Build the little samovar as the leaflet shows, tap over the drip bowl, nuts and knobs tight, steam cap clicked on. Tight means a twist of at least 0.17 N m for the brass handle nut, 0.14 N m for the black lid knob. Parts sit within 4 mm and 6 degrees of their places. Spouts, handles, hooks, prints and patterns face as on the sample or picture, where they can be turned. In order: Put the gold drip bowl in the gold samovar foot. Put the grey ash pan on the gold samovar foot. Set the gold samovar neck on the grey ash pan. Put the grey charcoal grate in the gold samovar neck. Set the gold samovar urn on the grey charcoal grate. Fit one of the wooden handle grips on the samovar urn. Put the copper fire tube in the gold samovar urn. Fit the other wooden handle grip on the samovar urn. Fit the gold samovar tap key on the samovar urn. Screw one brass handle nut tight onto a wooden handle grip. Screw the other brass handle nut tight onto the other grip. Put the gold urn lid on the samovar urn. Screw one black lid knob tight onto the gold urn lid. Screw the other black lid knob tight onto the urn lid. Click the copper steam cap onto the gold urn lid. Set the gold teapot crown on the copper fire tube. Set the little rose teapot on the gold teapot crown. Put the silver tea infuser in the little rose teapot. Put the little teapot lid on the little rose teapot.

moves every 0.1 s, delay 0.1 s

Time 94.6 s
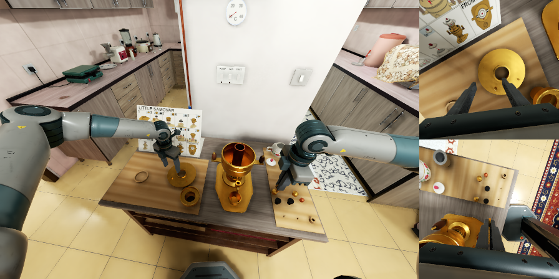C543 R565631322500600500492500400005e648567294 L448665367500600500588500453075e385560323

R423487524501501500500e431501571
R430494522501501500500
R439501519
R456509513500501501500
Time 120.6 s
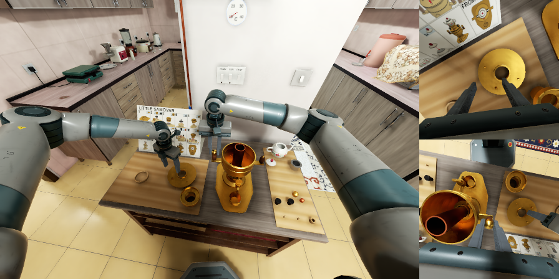C543 R505630364500600500402500521024e586572339 L448666367500600500588500453075e385560323

R501499499501574500500
R501499499501574500500
R501499499501570500500
R501499499500551500500
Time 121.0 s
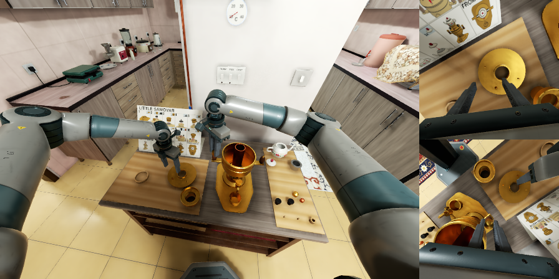C543 R505630364500600500448500585024e585575338 L448666367500600500588500453075e385560323

R501499499500530500510
R501499499500512500508
hold
hold
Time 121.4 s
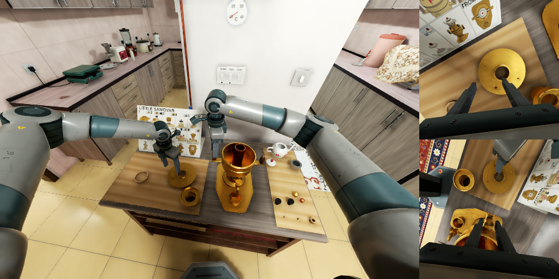C543 R505630364500600500490500600032e585576338 L448666367500600500588500453075e385560323

R500499498500497500500
R500499498500478500500
R500499498500456500500
R501499499500438500500
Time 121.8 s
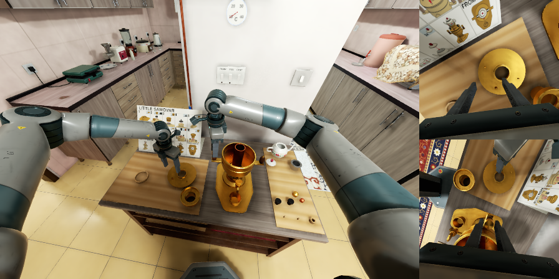C543 R505630364500600500485500599032e585576338 L448666367500600500588500453075e385560323

R501499499500430500500
R501499499500427500500
R500499499500427501500
R500499499500426501500
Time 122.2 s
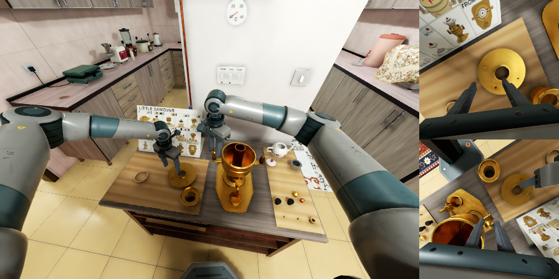C543 R505630364501600500424501565032e585574338 L448666367500600500588500453075e385560323

R501499499500426500500
R501499499500426500500
R501498499500426500500
R500499499500426500500
